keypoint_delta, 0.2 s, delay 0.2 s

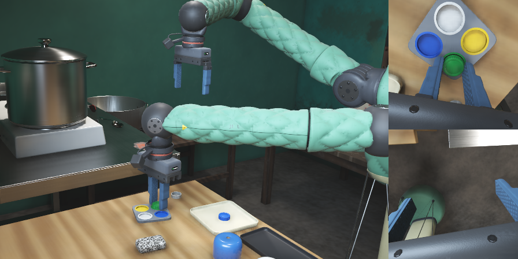R 1 254 1304, 0 100 0, -71 0 71, 110. L -70 486 991, 0 100 0, -71 0 71, 27. Camera 507, 1 29 96, 100 -4 0

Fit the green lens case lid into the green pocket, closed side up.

R500500500500500500500500500 L500502499504500497497499504
